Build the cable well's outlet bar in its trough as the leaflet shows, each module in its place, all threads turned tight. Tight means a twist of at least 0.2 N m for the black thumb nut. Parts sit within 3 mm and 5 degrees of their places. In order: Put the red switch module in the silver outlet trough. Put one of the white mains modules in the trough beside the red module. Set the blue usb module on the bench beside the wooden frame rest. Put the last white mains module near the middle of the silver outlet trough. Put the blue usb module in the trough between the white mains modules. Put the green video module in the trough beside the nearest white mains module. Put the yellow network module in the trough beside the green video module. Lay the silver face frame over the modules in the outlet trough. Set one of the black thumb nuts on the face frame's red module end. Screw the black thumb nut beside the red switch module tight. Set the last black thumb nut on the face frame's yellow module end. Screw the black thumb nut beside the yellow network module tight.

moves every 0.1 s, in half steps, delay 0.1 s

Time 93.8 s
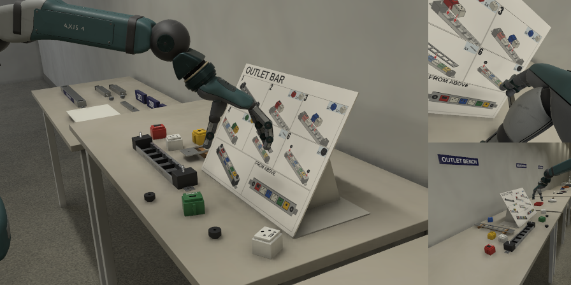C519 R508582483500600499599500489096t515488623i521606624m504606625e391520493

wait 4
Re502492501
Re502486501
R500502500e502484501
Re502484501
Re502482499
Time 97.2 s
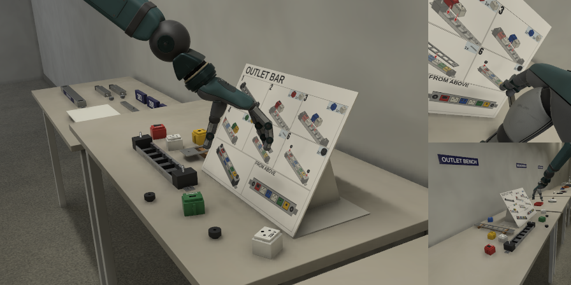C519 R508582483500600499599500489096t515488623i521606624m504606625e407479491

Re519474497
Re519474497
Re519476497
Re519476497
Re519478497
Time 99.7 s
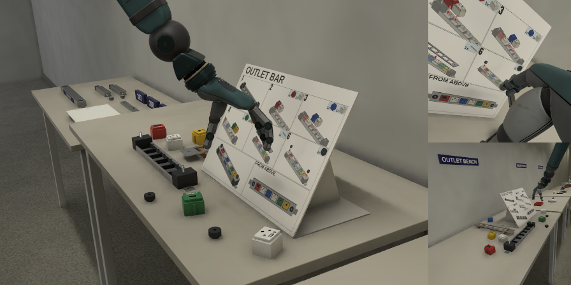C519 R508582483500600499599500489096t515488623i521606624m504606625e426459489

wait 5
Ri501500500
Ri502500500m501500500
Rm502500500
Rm502500500
hold
Ri501500500
hold
hold
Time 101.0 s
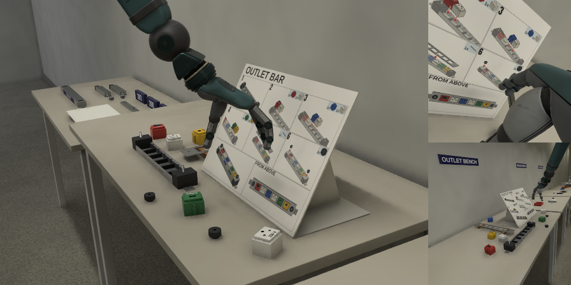C519 R508582483500600499599500489096t515488623i524605624m506606625e426459489

B506500500
B520500500
B533500500
B538500500
B530500500
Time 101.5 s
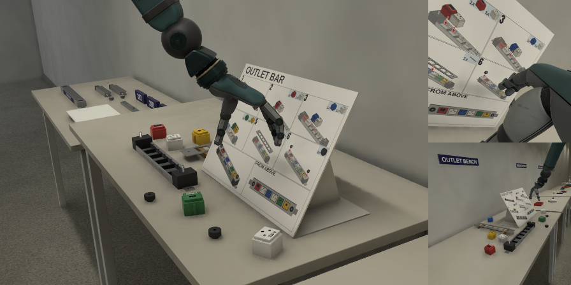C519 R518582489500600499599500489096t515488623i524605624m506606625e436459494

hold
hold
hold
hold
hold
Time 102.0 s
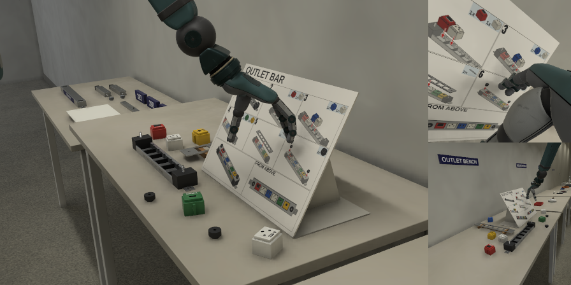C519 R520582490500600500599500489096t515488623i524605624m506606625e439459496

hold
hold
hold
hold
hold
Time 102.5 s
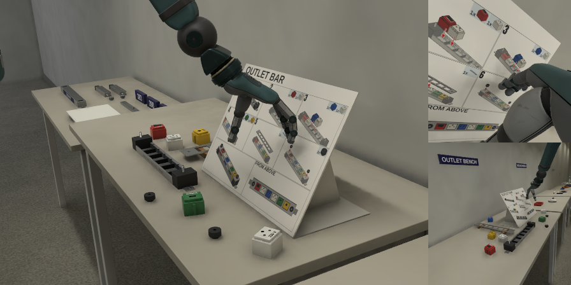C519 R521582490500600499599500489096t515488623i524605624m506606625e439459496

R498500501t500501500i500499500m500499500
R485502515498494499500t500511501i500485501m500488500
R470506533494488498500t500512501i500485501
R449510554491480495500t500515501i500487500m500488500
R430512572489472495500t500511500i500496500m500489500
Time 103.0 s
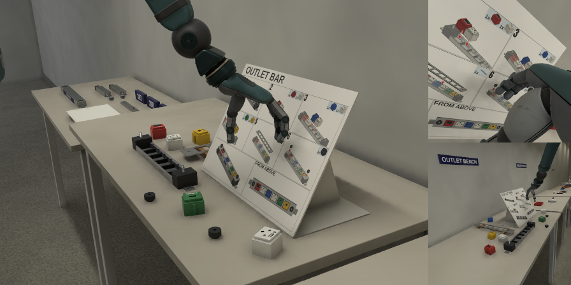C519 R515583496502600496600498497077t515500624i524590625m506595625e438457499

R418514585485466494500t500505500i500496500m500495500
R412518591486462492500t500503500m500495500
R411520595486462492500t500506500i500496500m500498500
R411520595486460492500t500501500i500499500m501500500
R410518597486458492500t500506500i500497500m500497500
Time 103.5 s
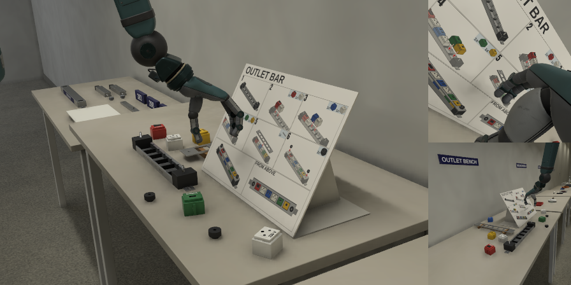C519 R493587518513598485595493531062t515509624i524586625m506587625e435453511

R412518600486456492500t500498500i500501500m500499500
R417518603486454490500i500501500
R422520607487452488500
R427522612487450488500
R434522614487450486500
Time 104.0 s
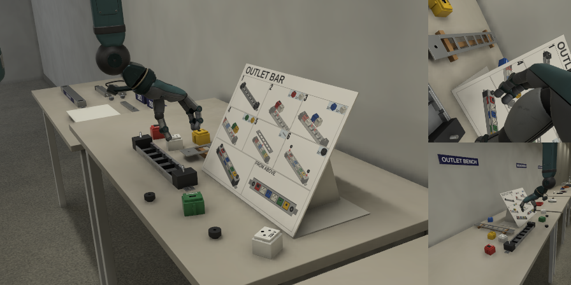C519 R471593547532593481570491571063t515508624i524586625m506586625e433456530

R442520619487450486500
R449520623490450485500
R456520627490452485500
R464520627490454483500
R472520629490456483500
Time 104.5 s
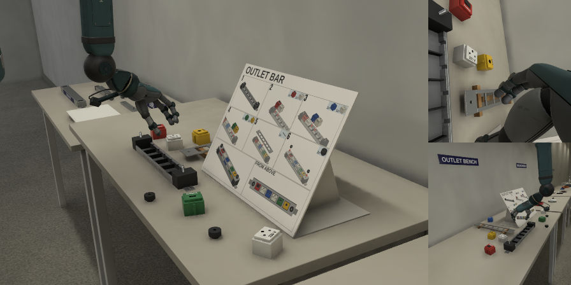C519 R462597574550586488536492593063t515507624i524586625m506586625e426464551

R478520629493458481500
R483520628493460481500
R483520628493462481500
R483522628495464482500
R484524624495468482500
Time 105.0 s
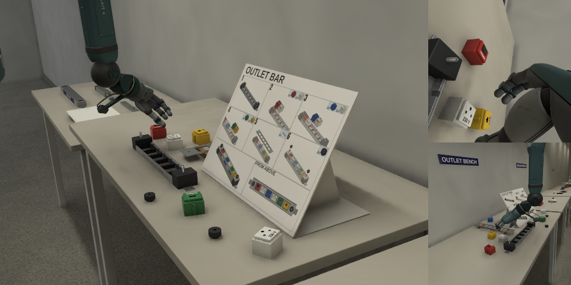C519 R458602607565576503501496600063t515507624i524586625m506586625e417473566

R486528617497470482500
R487530604497474482500
R489532576497482487500
R491528545500490494500
R494518521501496498500
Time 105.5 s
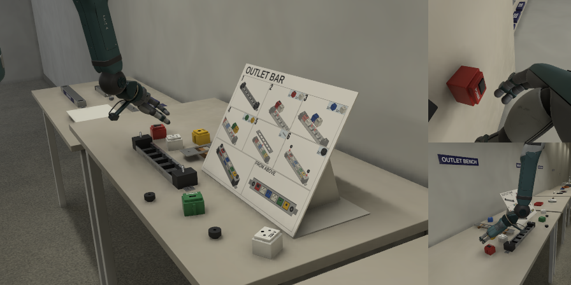C519 R456610630573567514481500598063t515507624i524586625m506586625e412486574

hold
hold
hold
R487508501501498498500
R476516504501496498500
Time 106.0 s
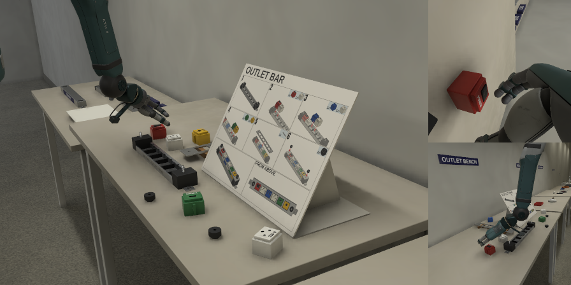C519 R455610631573567515480500598064t515507624i524586625m506586625e411488575

R472524504501494498500
R474524503
R479526500500496500500
R485522502
R491514502
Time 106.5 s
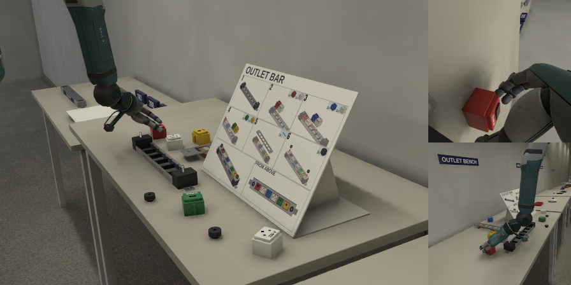C519 R449617631573566518476500597064t515507624i524586625m506586625e409493577

hold
hold
hold
Rt500512500i500488500m500488500
hold
Rt500511500i500488500m500488500
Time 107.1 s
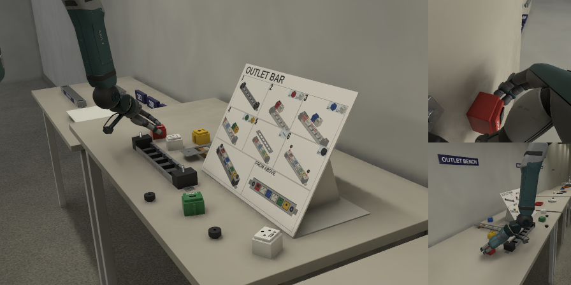C519 R448617632573566518476500597047t515515625i524578626m506578626e409493577

Rt500510500i500489500m500489500
Rt500502500i500499500m500495500
Rt500499500i500498500
Rt500503499i499497499m500499499
Rt500505499
Rt501506499i500496499m500498499
hold
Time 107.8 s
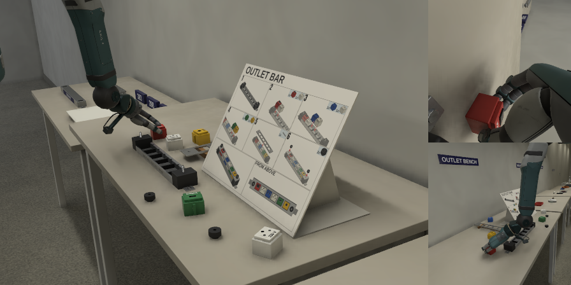C519 R448617632573566518476500597039t515518624i524573625m506570625e409493577

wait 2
R500500500498504508500
R502500501496512522500
R505498504495520534500
R507496504493526540500
R507496504494530542500
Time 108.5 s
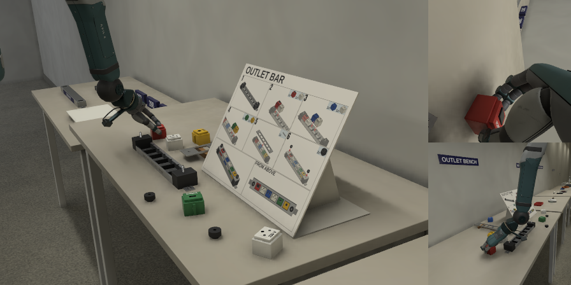C519 R449617632559580507489500599039t515517624i524572625m506570625e410489576

R507496504498536543500
R506496502503540542500
R508496502505546543500
R508498502507548541500
R508498502512552539500
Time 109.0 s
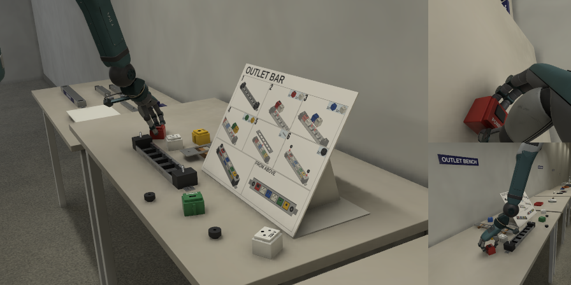C519 R449617632524597494526500597039t515517624i524572625m506570625e411486575

R506498500515552535500
R507498496517554534500
R505500495520552531500
R505502495521550529500
R504502495522546525500
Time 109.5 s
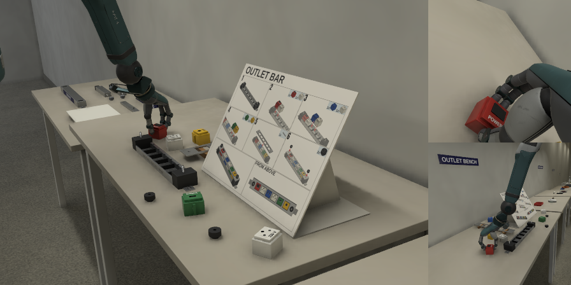C519 R449617632494600506567500575037t516518624i524571625m506570625e414486573

R504500495525544522500
R502502492526540520500
R502502492524536517500
R502502494518524511500
R501500498509512505500
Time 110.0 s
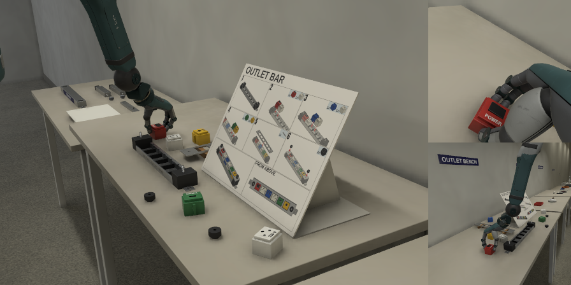C519 R450617631484594530587500549037t516518624i524571625m506570625e415487572

hold
hold
Rt500508499m500497499
Rt501518497i498493499m500492498
Rt502530492i498487497m500486496
Rt503536488i498483496m499483494
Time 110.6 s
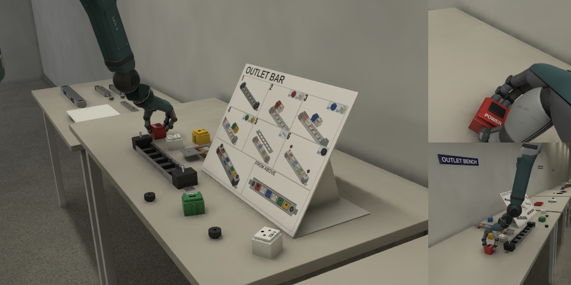C519 R450617631483594531588500548035t516520624i524571625m506570625e415487572

R499498502t503536487i498483495m499482493
R499480502t503537487i497481495m499480493
R500456500t503537486i497480494m500480492
R500424494t503538485
R497406481498500499500m500480492
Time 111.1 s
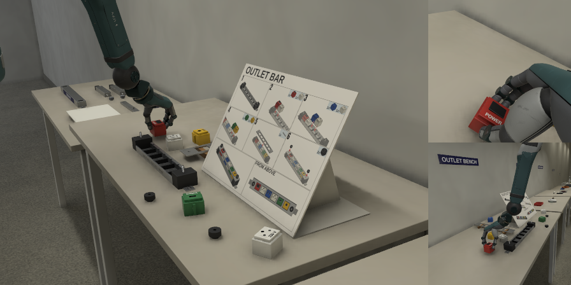C519 R450611631484594531588500548033t516521624i524570625m506570625e414479571

R494418448496502499500t503539485
R490446416494502498500t502538486
R486478394492504498500t502537486i498481494m499480492
R482504387492504498500t502535487i498482495m499481493
R480526393493504496500t502534488i497483495m499482493
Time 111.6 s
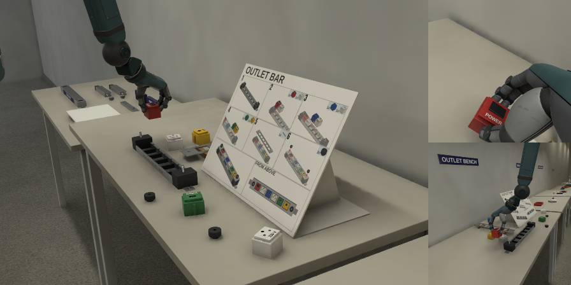C519 R447596613486595528589500546033t515521624i525570625m506570625e415463562

R482542408495504496500
R489548443496502499500t502533489
R495546474i498484495
R500528494
R499512498
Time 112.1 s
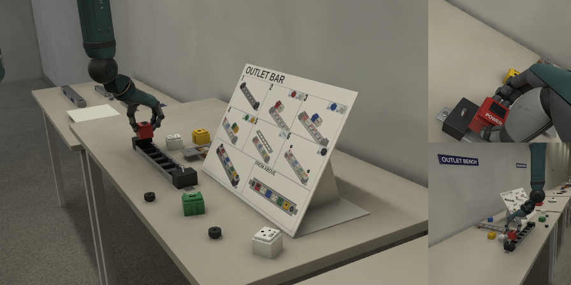C519 R444607597488596525590500544033t515521624i524570625m506570625e420470561

R501500498
hold
hold
hold
R501500502496494499500
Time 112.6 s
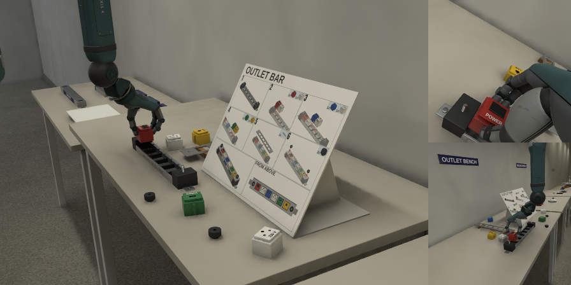C519 R444607597488596525590500544033t515521624i524570625m506570625e420470561

R501502502492490498500
R501508502
R501514502
R500516500
R500516500
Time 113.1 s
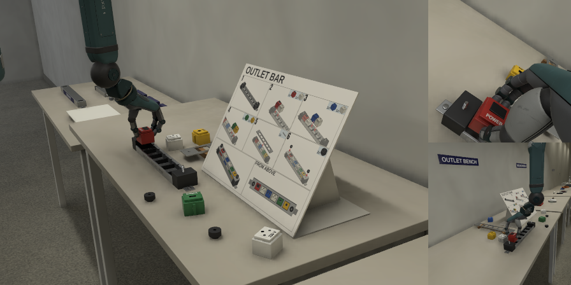C519 R445609597488597521588500548033t515521624i524570625m506570625e420472562

R499512502t502535488i498483496
hold
hold
hold
Rt502533489i498484495
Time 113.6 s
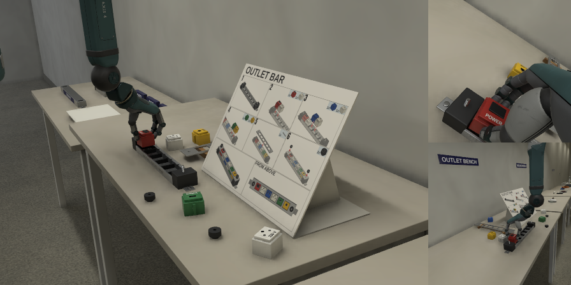C519 R445611597488597521588500548033t515521624i524570626m506570625e421473562

R498500499502500499500
R498500499502502499500
R498502499502502501500t502532490i498485496m500483494
R498506499
R498508499
